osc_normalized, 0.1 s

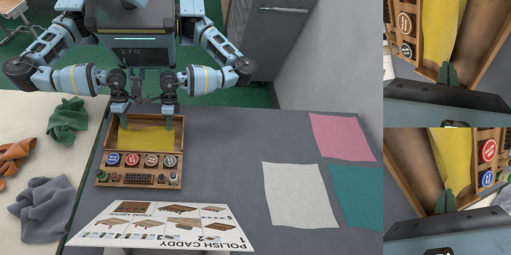R 465 -63 53, 41 -4 -91, 91 -9 41, 2. L 480 134 54, 41 -4 -91, -91 8 -41, 2. Base. Camera 949 174 770, -54 7 -84, 6 100 4

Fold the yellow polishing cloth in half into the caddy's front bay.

[-0.030, 0.000, -0.028, 0.005, -0.011, 0.000, 1.00, -0.029, -0.001, -0.020, -0.001, -0.005, -0.002, 1.00, 0.000, 0.000, 0.000]
